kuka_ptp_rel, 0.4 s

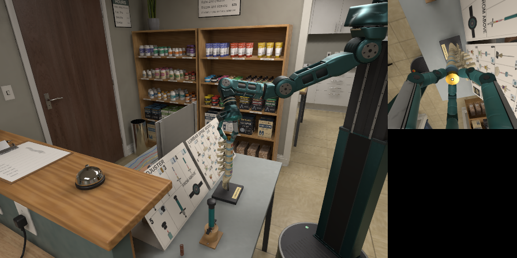R joints 29 57 42 40 -112 77, 587 -206 328, 0 0 -100, -9 -100 0, 27, tips 0 -22 152, 19 11 152, -19 11 152. Torso joints 834. Base. Camera 1144 652 780, -37 -85 -37, -91 41 -3

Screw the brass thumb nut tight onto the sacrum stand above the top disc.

PTP_REL {A1 0.61, A2 -10.40, A3 21.97, A4 1.19, A5 11.67, A6 32.66}
GRIP(7.0)
SET_thumb({thumb_x 0.0, thumb_y 9.7, thumb_z -4.0})
SET_index({index_x -12.1, index_y -6.6, index_z -6.1})
SET_middle({middle_x 11.4, middle_y -6.7, middle_z -5.9})
